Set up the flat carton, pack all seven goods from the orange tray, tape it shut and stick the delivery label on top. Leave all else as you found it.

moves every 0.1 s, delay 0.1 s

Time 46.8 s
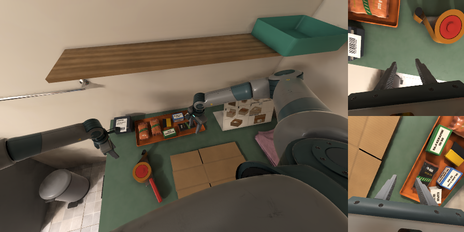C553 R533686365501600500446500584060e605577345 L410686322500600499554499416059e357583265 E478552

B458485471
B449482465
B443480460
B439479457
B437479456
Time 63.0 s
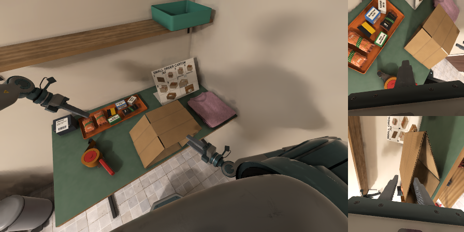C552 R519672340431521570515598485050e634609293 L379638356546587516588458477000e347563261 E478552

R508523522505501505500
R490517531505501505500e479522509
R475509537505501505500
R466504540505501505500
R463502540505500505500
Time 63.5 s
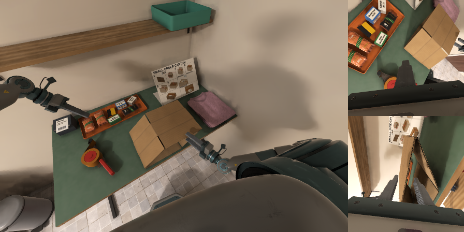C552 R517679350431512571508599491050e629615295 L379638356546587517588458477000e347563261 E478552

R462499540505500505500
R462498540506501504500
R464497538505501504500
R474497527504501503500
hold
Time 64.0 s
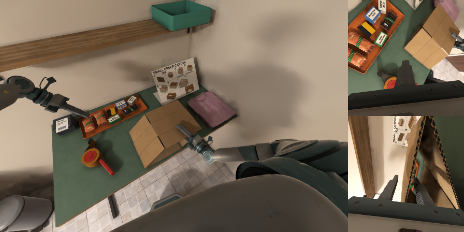C552 R503679366431502572501600499050e616625300 L379638356546587517588458477000e347563261 E478552

hold
R499498500500500500460
R500499499500500500460
R500499500500500500460
R500499500500500500480
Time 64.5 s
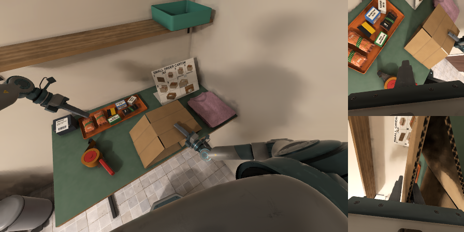C552 R500678369431500573500600500009e612627302 L379638356546587517588458477000e347563261 E478552

hold
hold
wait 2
R494485511495501497500e503492510
R486471523490501494500e505484518
R480459530487502492500e505479526
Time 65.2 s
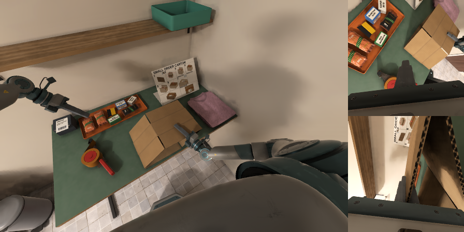C552 R500678369432502573501600499003e612627302 L379638356546587516588458477000e347563261 E478552

R478457528486502492500e501476532
R477455525486503493500e495474540
R477455523486505493500
R477455521485506492500
R476453520483507492500
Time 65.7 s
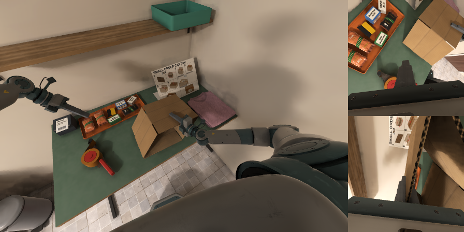C552 R491661381436522574511597480003e612617315 L379638356546587516588458477000e347563260 E478552

R475450519481508491500
R473451517480509491500
R473456513480511491500e451468553
R474468510480512492500
R475480507480512494500
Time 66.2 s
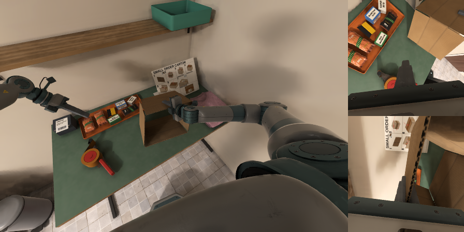C552 R481643389450548572518587454003e600605336 L379638356546587516588458477000e347563260 E478552

R476490504480513495500
R477495503480513495500
R478498501480513496500
R479501499480513496500
R480505497479513498500
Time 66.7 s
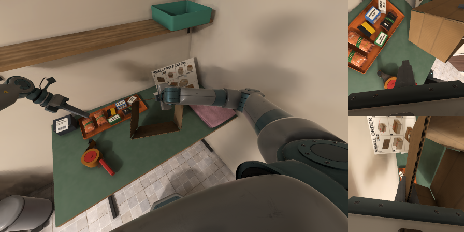C553 R472639392467571562514569429003e579599348 L380639355546587516588458477000e347563260 E478552

R481508495479513498500
R482511494479513499500
R483514492479512500500
R484518491479512501500
R486521490478511501500
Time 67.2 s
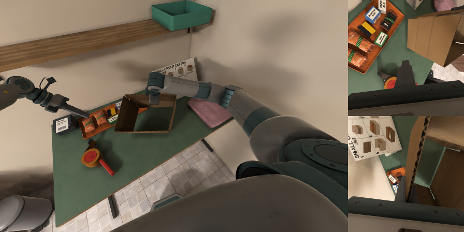C553 R464643390479587544501545411003e561599352 L380639355546587516588458477000e348563260 E478552

R488525490477509502500
R490529490477508502500 L502502499
R492533490477506503500 L504516499
R495535490478504503500 L508532498
R498529493483502503500 L513545497
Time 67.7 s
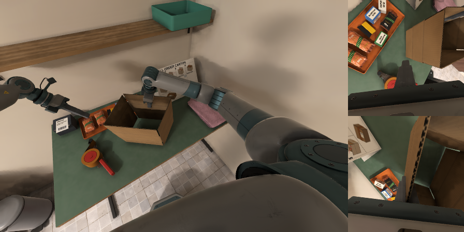C553 R458653387481597517489515402003e551602350 L380640355546587517588458477000e348564260 E478552

R500520496 L518549497
R500513498 L522550496
R501510498 L523546496
L517533496
hold
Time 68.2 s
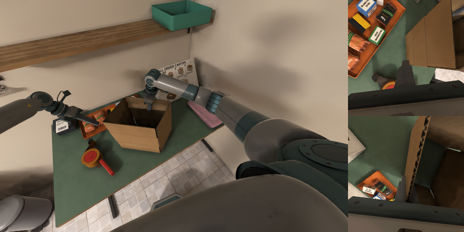C553 R457662385478597503487500401003e549605348 L386659354546587516588458477000e351574262 E478552

L504507499
R502505499500500498500
hold
hold
hold
hold
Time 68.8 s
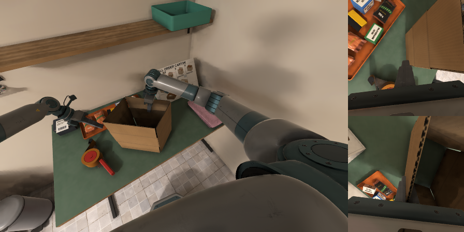C552 R457662386478597503487500401003e549605349 L388664355546587517588458477000e351576263 E478552

L501499500
hold
L501499501
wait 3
L521499496e501497504
L542499493e501495505
L559499491
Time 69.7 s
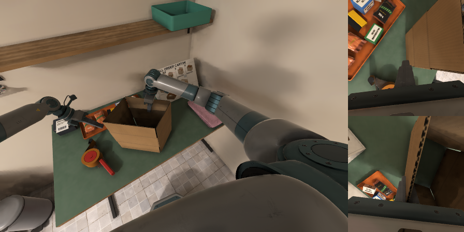C552 R457662386478597503487500401003e549605349 L389664355546587517588458477000e352576263 E478552

L563498490
L552499492
L539498494
L528499495
L523499496
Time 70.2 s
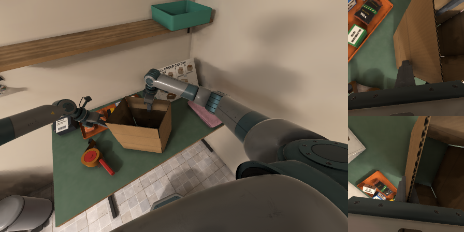C552 R457661386478597503487500401003e549605349 L410663352545587517588459477000e352574265 E478552

L516499497
L508497501
L495488514
L486478529
L485470542
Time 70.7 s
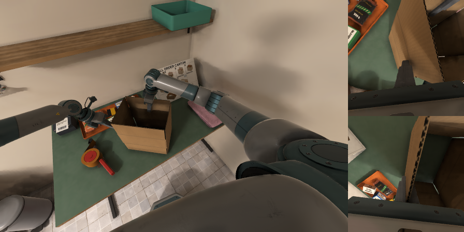C552 R457661386478597503487500401003e549605349 L415662352546587517588458477000e353574267 E478552

L492466549
L500465552
L506464553
L509465554
L511466551
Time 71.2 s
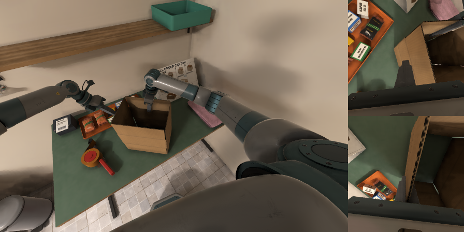C552 R457661386478597503487500401003e549605349 L412650371546587516588458477000e361570279 E478552

L520474535
L529483517
L535494502
L537504495
L537515494e510504507
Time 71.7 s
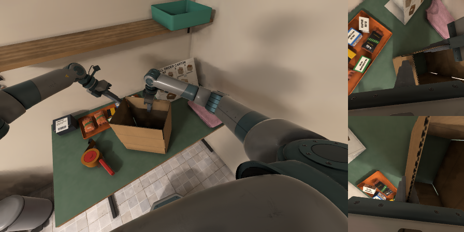C553 R457661386478597503487500401003e549605349 L420641383546587516588458477000e371566290 E478552

L536525494e513511509
L530533495
L521537496
L509534498
R502506498500500498532 L500528499
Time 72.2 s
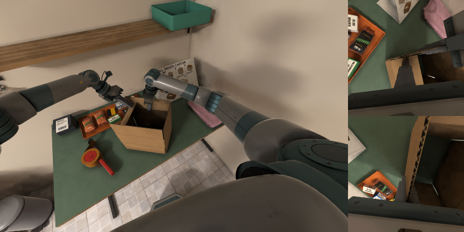C552 R457661386478597503487500401003e548605349 L432649382546587517588458477000e374569292 E478552

L495520499
R501503499500500499500
hold
R502495499
R508477498
